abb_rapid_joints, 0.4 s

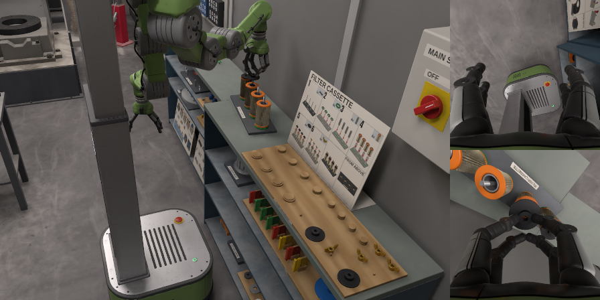R joints -42 47 23 33 134 128 56, 531 202 935, 1 -1 -100, -50 87 -1, 17, tips 19 -16 146, 18 17 146, -18 7 143, -18 -6 143. L joints 92 -14 -3 94 28 -93 94, 74 433 606, 0 0 -100, 93 -36 0, 126, tips 18 74 147, 18 -74 147, -18 -74 147, -18 74 147. Torso joints 708. Base. Camera -184 -1226 1622, 31 76 -57, 93 -36 3
T_ROB_R: MoveAbsJ [-41.8,47.2,22.6,32.7,133.6,128.2,55.9], vmax, fine, tool0;
T_ROB_R: g_MoveTo 17.2;
T_ROB_R: Set_thumb [18.7,-15.8,145.9];
T_ROB_R: Set_index [18.4,17.4,146.0];
T_ROB_R: Set_middle [-18.4,7.2,143.0];
T_ROB_R: Set_ring [-18.4,-5.7,142.7];
T_ROB_L: MoveAbsJ [92.0,-14.0,-2.9,94.3,27.9,-92.6,94.3], vmax, fine, tool0;
T_ROB_L: g_MoveTo 126.1;
T_ROB_L: Set_thumb [18.4,74.0,146.6];
T_ROB_L: Set_index [18.4,-74.1,146.5];
T_ROB_L: Set_middle [-18.4,-74.1,146.5];
T_ROB_L: Set_ring [-18.4,74.0,146.6];
Set_torso [708.4];
Set_base [0.0,0.0,0.0];

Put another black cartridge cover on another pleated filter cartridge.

T_ROB_R: MoveAbsJ [-41.7,47.3,21.0,33.1,134.9,126.1,57.1], vmax, fine, tool0;
T_ROB_R: g_MoveTo 2.0;
T_ROB_R: Set_thumb [18.7,-6.8,143.9];
T_ROB_R: Set_index [17.4,2.4,141.0];
T_ROB_R: Set_middle [-18.4,4.5,142.1];
T_ROB_R: Set_ring [-18.4,-2.1,141.4];
Set_base [0.0,-0.1,0.0];
